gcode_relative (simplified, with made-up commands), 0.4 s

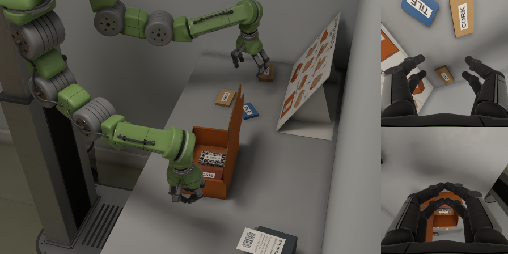R 524 -311 134, -2 26 -97, -100 -6 0, 0, tips 18 -6 146, 18 7 146, -18 7 146, -18 -6 146. L 558 361 124, 1 17 -98, -94 35 5, 79, tips 18 47 146, 18 -47 147, -18 -47 147, -18 47 146. Base. Camera 867 -1279 1253, -24 72 -65, 96 29 -4

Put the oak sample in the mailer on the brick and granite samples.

T2 G91 G1 X24.4 Y88.9 Z-0.6 A1.9 B-2.2 C17.3 S79.2
